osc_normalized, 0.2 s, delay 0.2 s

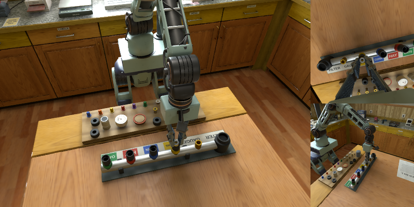R 596 11 118, 0 0 -100, 2 -100 0, 18. Base. Camera 976 -139 694, -69 15 -71, 23 97 -2

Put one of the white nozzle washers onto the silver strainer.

[0.000, 0.000, 0.000, 0.000, 0.000, 0.000, 0.80, 0.000, 0.000, 0.000]
